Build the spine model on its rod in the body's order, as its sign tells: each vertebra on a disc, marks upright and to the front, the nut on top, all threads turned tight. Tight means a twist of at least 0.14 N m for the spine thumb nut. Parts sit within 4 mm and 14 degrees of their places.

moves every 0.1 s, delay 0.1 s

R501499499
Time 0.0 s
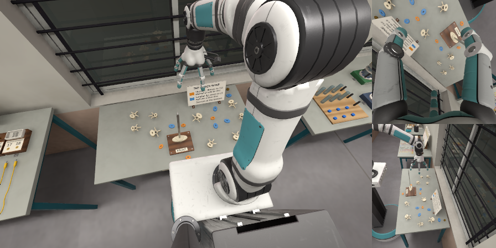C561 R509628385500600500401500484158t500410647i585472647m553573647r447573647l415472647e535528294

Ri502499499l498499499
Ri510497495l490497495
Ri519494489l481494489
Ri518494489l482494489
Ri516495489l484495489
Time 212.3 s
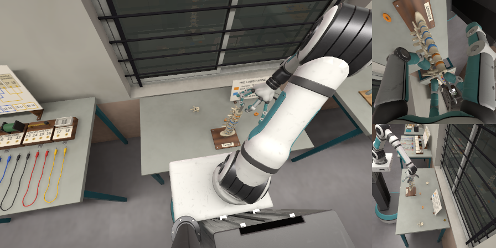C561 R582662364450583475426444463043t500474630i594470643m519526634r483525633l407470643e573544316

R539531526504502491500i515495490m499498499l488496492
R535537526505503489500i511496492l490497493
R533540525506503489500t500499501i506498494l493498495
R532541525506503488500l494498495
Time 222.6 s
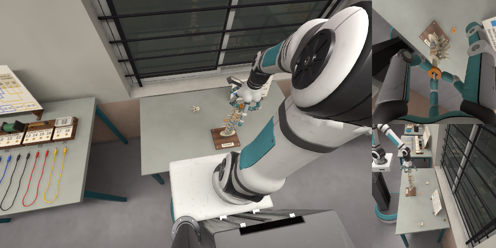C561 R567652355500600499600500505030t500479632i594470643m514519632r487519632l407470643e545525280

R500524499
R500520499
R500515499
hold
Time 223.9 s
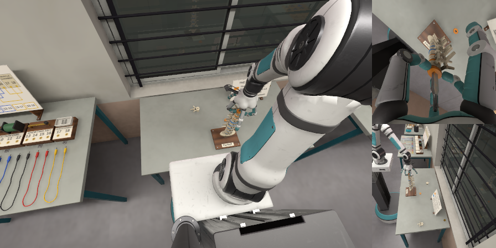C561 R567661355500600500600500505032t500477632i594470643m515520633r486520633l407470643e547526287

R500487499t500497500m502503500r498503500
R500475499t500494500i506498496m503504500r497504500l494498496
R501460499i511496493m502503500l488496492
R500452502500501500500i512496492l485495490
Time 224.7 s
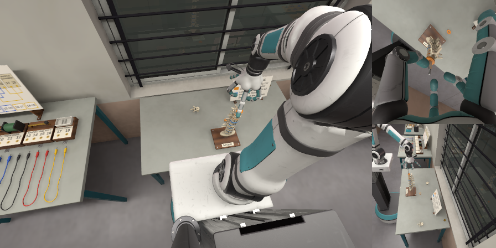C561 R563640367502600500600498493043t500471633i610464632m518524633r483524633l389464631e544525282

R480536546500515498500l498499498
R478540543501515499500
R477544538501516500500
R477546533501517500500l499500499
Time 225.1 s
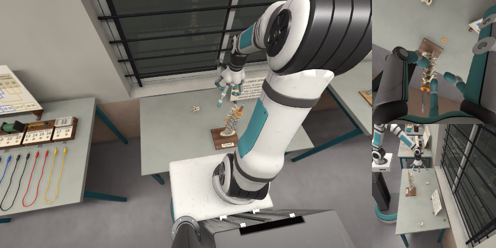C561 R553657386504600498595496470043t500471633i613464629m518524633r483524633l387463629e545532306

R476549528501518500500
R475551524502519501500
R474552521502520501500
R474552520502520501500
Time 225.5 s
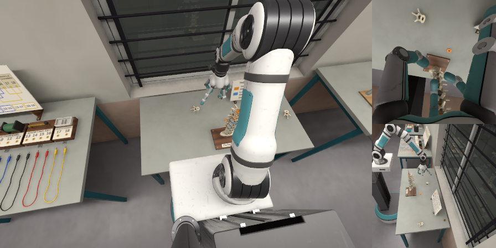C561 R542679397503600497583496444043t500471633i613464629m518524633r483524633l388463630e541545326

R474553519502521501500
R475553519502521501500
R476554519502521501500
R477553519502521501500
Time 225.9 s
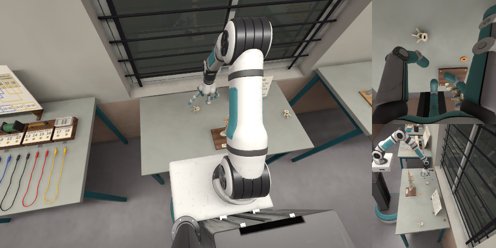C561 R530702406501600498561498421043t500471633i613464629m518524633r483524633l388463629e536562341

R480552517502519501500
R483549513502515501500
R490540507501509501500
R497530502501504501500
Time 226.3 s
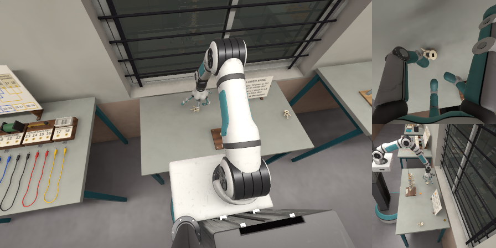C561 R523723412500600499542499409043t500471633i613464629m518524633r483524633l388463629e531580350

R501516500
hold
hold
hold
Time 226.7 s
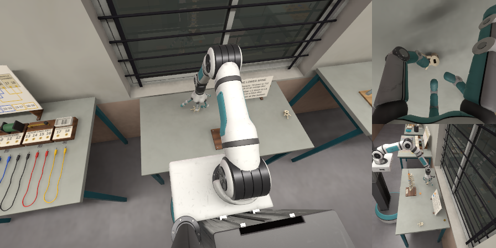C561 R523727412500600500541500409043t500471633i613464629m518524633r483524633l388463629e531583352

hold
R501508499500499500500t500502499m499499499r501499499
R501518499501498500500t500504498i498500502m498497498r502497498l502501502
R500523499501498500500t500501500i500499500m499499500r500499500l500500499
R500523499t500502499i499500501m498498499r501498499l502500501
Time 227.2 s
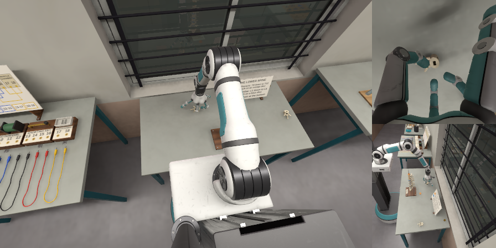C561 R523733412500600500543500410039t500473632i612464630m517522632r484522632l388464630e531588353

R501520499500499500500t500499501i501500499m500500501r500500501l498499499
R501515499
R501507499
hold
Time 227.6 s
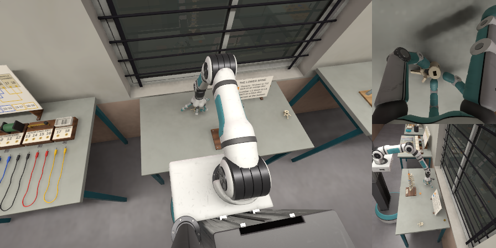C561 R523741412500600500544500410039t500473632i612464630m516522633r484522633l387463629e531594355

R501499499i502499498
hold
Rt500502500i501499499m499499500r501498500
Rt500505500m497496500r503496500
Rt500508500m495493500r505493500
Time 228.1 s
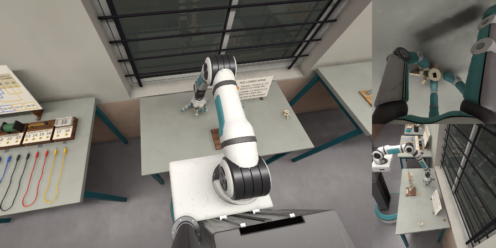C561 R523741412500600500544500410038t500473633i613463629m516522633r484521633l387463629e531594355

Rt500510500m493491500r506491500
Rt500500499m499499499r501499499l500500501
Rt500501497i498501502m499499497r501498497l503501503
Rt500504495i495502505m498497495r503497495l506502505
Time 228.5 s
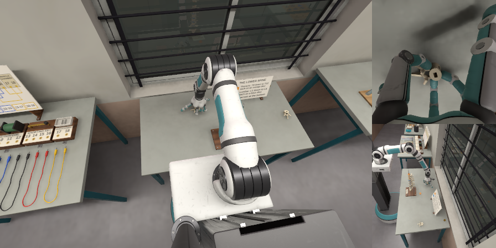C561 R523741412500600500544500410029t500477634i613463629m513518634r487518634l386463628e531594355

Ri493503506m498498497r503497496l508503507
R500496499t500505497i493502506m497497498r503496497l506502505
R500485499i494502505l504501503
R501472499500498500500i494502505l502501502
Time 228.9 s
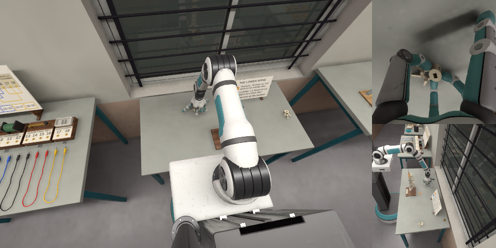C561 R522740412500600500544500410028t500478632i606466635m513518632r487518632l398467638e531592354

R503459497500488500500
R506453494500476500500
R508456491500467500500
R508464489500462501500i499500501l501500501
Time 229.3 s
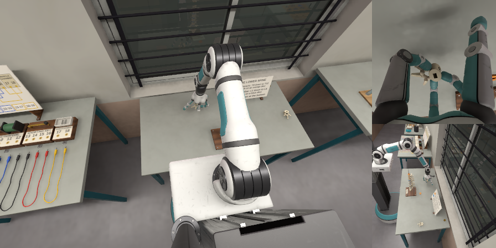C561 R524723410500600501565501424028t500478632i601467640m513518632r487518632l400468640e532576349

R508470489500460501500
R509473489500460500500
R509474489500460500500
R509475490500460501500
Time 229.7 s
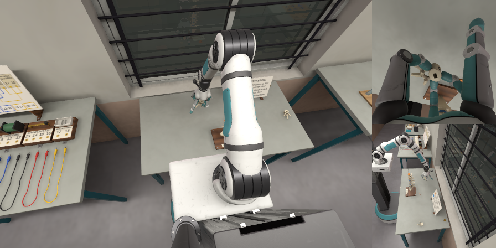C561 R527710406499600501597501474028t500478632i598468641m513518632r487518632l402468641e535564343

R509475490499460501500
R509474489499460500500
R510472489500460500500
R510471489500460501500
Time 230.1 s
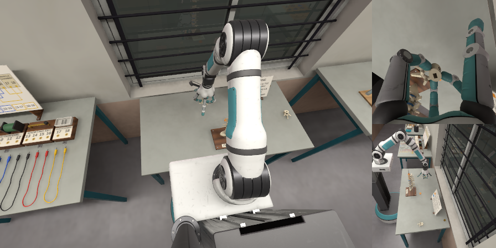C561 R531699401498600500594502535028t500478632i598468641m513518632r487518632l402468641e537555336

R510471488499460501500
R510470489499459500500
R511468489499459500500
R511467488499460500500
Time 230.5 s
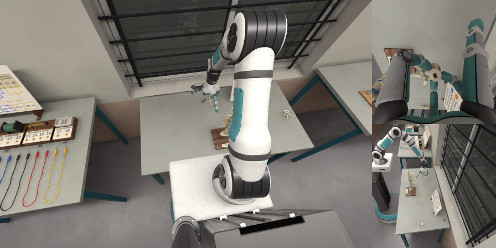C561 R535686397498600498556503583028t500478632i598468641m513518632r487518632l402468641e540546328

R512466487499460500500
R512466486499460500500
R513468485499460500500
R514469483499460500500
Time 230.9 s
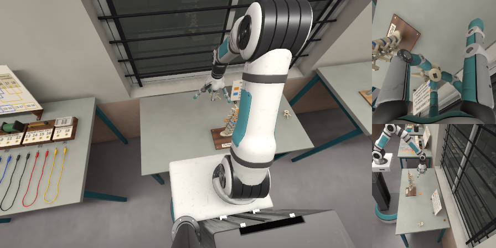C561 R540671391500600497499503600028t500478632i598468641m513518632r487518632l402468641e542538317

R515470482500460500500
R515471480500460500500
R515472478500460500500
R516473478500460500500
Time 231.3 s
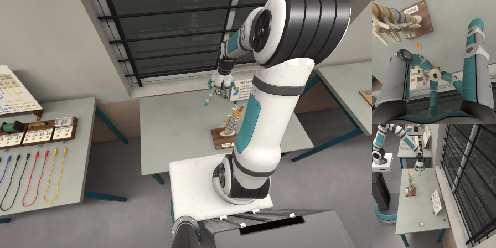C561 R547658383502600497441503581028t500478632i598468641m513518632r487518632l402468641e543531303

R517474477500459500500
R517475476500459501500
R517476476500460501500
R517476475500460500500
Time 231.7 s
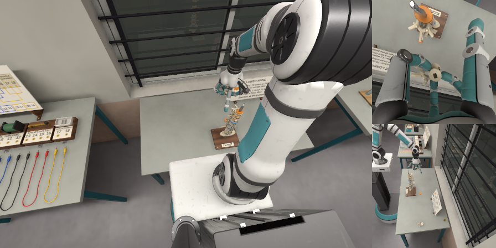C561 R554647373502600499405502532028t500478632i598468641m513518632r487518632l402468641e544526288

R517476475500460500500
R517476475499460501500
R517478476499461501500
R516482478499465500500
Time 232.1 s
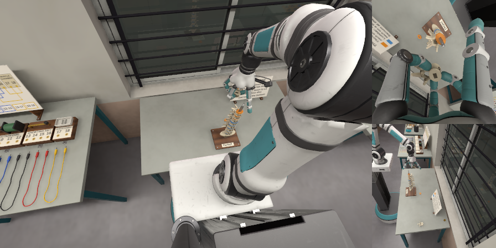C561 R561637363501600500404501472028t500478632i598468641m513518632r487518632l402468641e543524274

R512490484499473500500
R508498490499482500500
R504501495500491500500
R501500498500497500500
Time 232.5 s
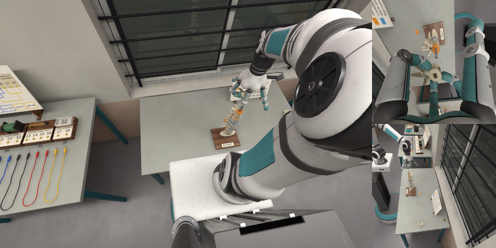C561 R565633357501600500420500440028t500478632i598468641m513518632r487518632l402468641e542524269

hold
R501500500
hold
hold
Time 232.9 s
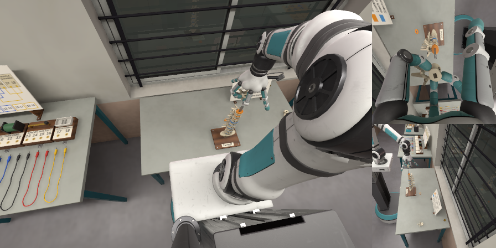C561 R565634356501600500421500439028t500478632i598468641m513518632r487518632l402468641e542524269

R504506500500504500500t500504498m497498498
R507513499500507501500m497498499
R508515499500507501500t500503499r502496498
R506515499500506500500m498498499r502497498
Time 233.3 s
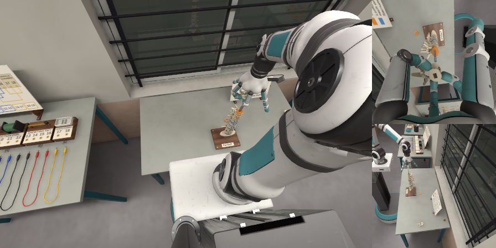C561 R567637356500600500417500445028t500478632i598468641m513518632r487518632l402468641e543524272

R503513500l498500498
R501509500
R500505499i502499498m498499499l497499498
R500501499
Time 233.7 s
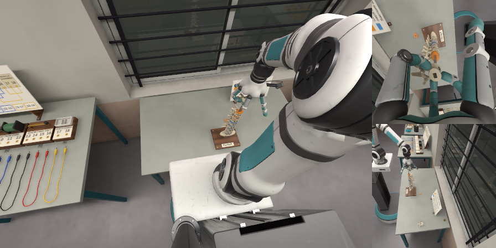C561 R568642356500600500415500448028t500478633i598468641m513518632r486518632l404469642e544524275

hold
Ri504499497l497499498
R501501500
R501506499i506499496
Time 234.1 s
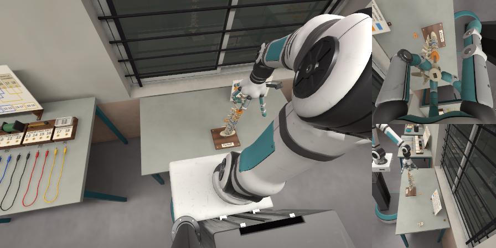C561 R568643356500600500415500448029t500478633i596468642m513518632r486518632l399467640e544524275

R501511499
R501515500
R500517499
R500520499
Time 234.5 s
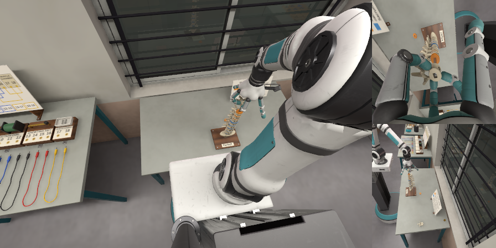C561 R568648356500600500415500448029t500478632i599468641m513518632r486518632l399467639e545525279

R501521500501500500500
R501518500
R501513500t500502499i504498497m499498499r502497499l499500499
Rl498499498
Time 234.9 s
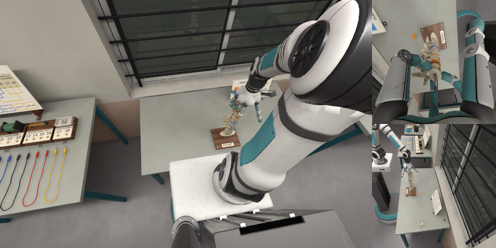C561 R568656356500600500415500448029t500479632i599468641m513518632r486518632l399467639e547525285

R501501500
Ri503499498r502497498
hold
Ri501500499m499499499l497499498
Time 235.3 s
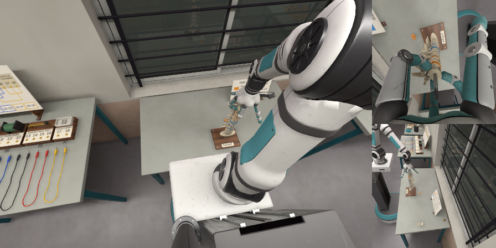C561 R568657356500600500415500448029t500479632i603467638m513518633r487518633l401468641e547525285

Rt500501500i499500501m500499500r501499500l499500499
R501499499t500499500m500501500r500501500l499500500
R501498499r499501500
R500496500t500499500m501501500l503501502
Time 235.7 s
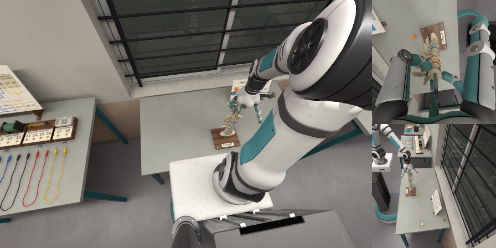C561 R568657356500600500415500448031t500478632i602467639m514519633r486520634l401468640e547525284

R500487500t500498500r499501500
R501476499t500496500m502503500r498502500
R501462499t500494500i504499497m503504500r497504500l495498496
R498453499i507498494l489496492
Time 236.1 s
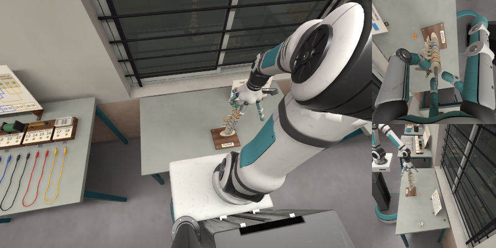C561 R568647356500600501415500448037t500474632i602466638m516521633r484521633l403468641e544524277

R484452497500501500500l487496490
R469457494499503500500i507498494l490497492
R459468493499504500500i506498495r500500499
R456480493500504501500m500500499l496499496
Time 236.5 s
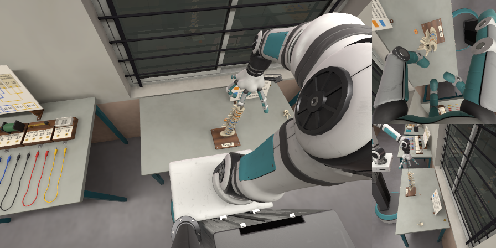C561 R556629355501600500413501451042t500471632i611464631m517523633r483523633l390464632e541524263

R461488494500503501500
R471493495499502501500
R485497498l496499496
Rl496499496
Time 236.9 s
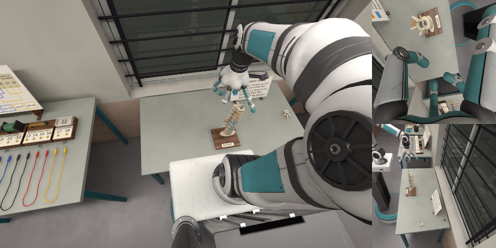C561 R544625352500600500411500454042t500471632i612463630m517523632r483523632l391465632e542525258

hold
hold
hold
B500495500
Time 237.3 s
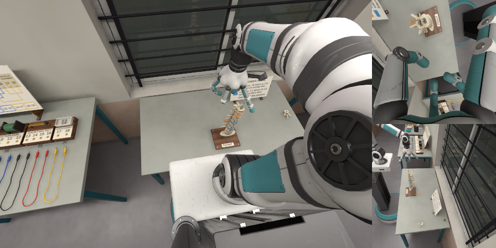C561 R543625353500600500411500454042t500471632i612463630m517523632r483523632l390465632e542525258

B501486500
R503500500 B502476500
B503466500
B503458500
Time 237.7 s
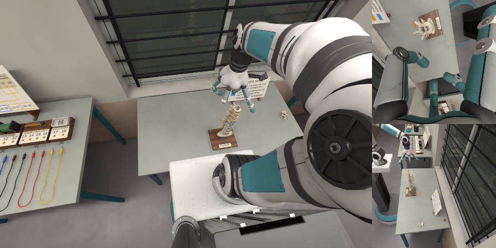C561 R544625353500600500411500454042t500471632i612463630m517523632r483523632l390465632e543525259

B504451500
B504445501
B505439501
B505436500
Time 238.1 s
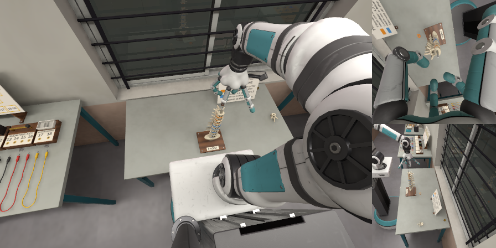C561 R544625353500600500411500454042t500471632i612463630m517523632r483523632l390465632e542525258

B505434500
B505433500
B506434500
B505436500
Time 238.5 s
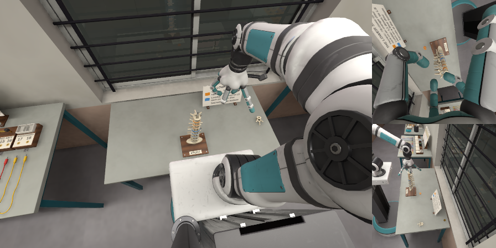C561 R543625353500600500411500454042t500471632i612463630m517523632r483523632l390465632e542525258

B505440501
B504444501
B504451500
B503458500
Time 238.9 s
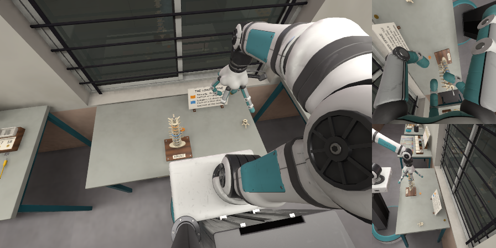C561 R543625352500600500411500454042t500471632i612463630m517523632r483523632l390465632e541525258

B503467500
B502476500
B501485500
hold
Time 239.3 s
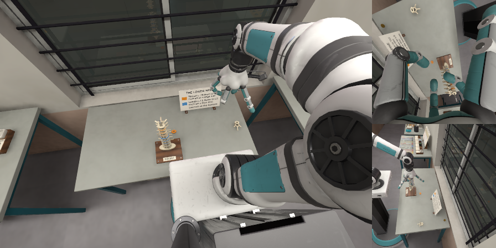C561 R543625352500600500411499454042t500471632i612463630m517523632r483523632l390465632e541525258

hold
hold
hold
hold
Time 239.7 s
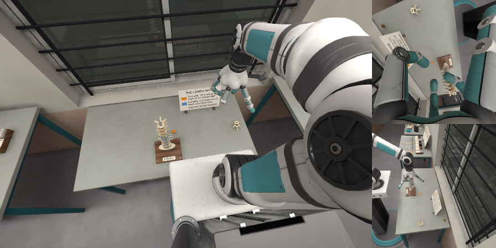C561 R544625353500600500411500454042t500471632i612463630m517523632r483523632l390465632e542525258

R501501500
R494510503
R487521506
R479532509
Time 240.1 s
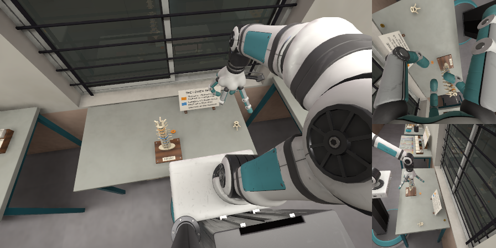C561 R540630354500600500411500454042t500471632i612463630m517523632r483523632l390465632e542524262

R474539510
R471544511500501501500
R469546512
R469548513
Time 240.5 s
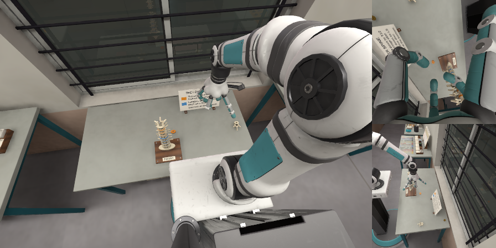C561 R528649359500600499411499455042t500471632i612463630m517523632r483523632l390465632e541524279

R469548513501501501500
R469547512
R469547512500501501500
R469547512500501501500
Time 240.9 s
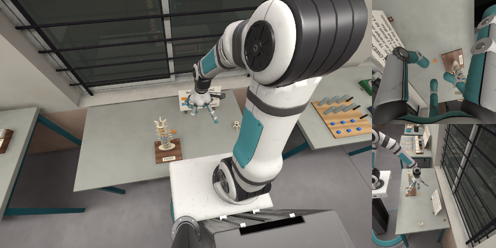C561 R514670364499600499410499456042t500471632i612463630m517523632r483523632l390465632e533530301

R469547512501501501500
R469547511501501502500
R469548510
R470548509501501501500
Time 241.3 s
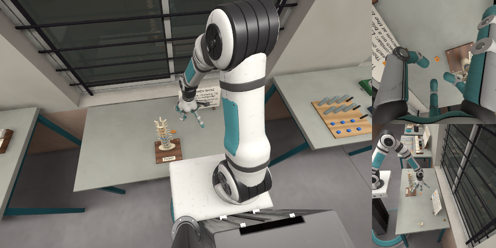C561 R500692369498600498410498457042t500471632i612463630m517523632r483523632l390465632e522543320

R470548507
R469548503
R470548497501499500500
R476545490501498499500
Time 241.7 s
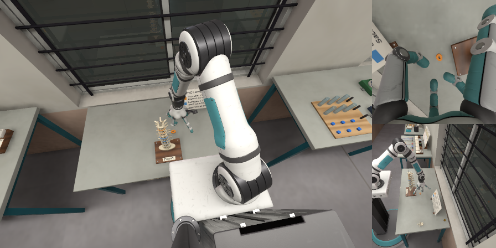C561 R486714370499600499410499457042t500471632i612463630m517523632r483523632l390465632e508559331

R483542487501497499500
R491535490
R498526496
R501513499
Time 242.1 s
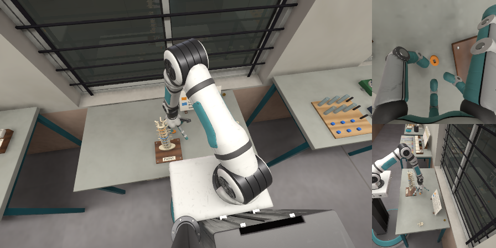C561 R481730367500600499411500455042t500471632i612463630m517523632r483523632l390465632e501572336

R501503499
hold
hold
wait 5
R499507500501501500500
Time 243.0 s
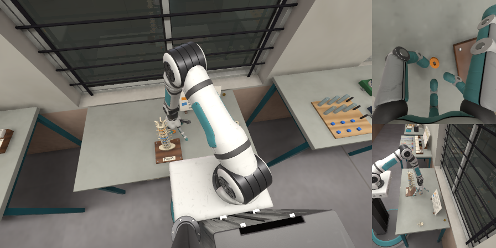C561 R481731366500600500411500455042t500471632i612463630m517523632r483523632l390465632e501572336

R497515500501502500500
R496520500500503500500
R497522499500503500500
R499519499
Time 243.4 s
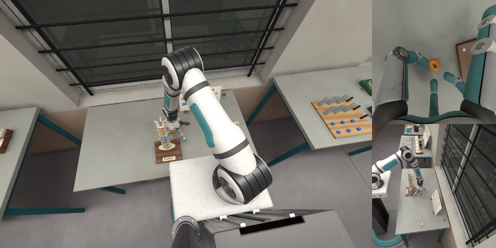C561 R479738367500600500409500458042t500471632i612463630m517523632r483523632l390465632e498580338

R500514499
R500507500
hold
Rr500501501
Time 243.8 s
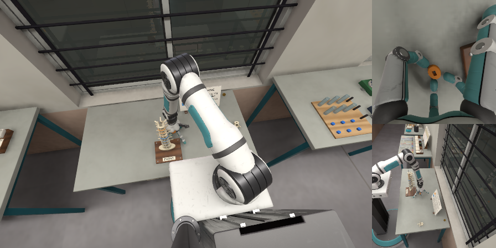C561 R479743367500600500409500458042t500471632i612463630m517523632r483523632l390465632e497584339

Rm500501501
Rt500502501m499500501r501500501l497499497
Rt500505501m497497501r503497501
Rt500508500m495494500r505494500
Rt500510500m494492500r506491500
Rm495493500
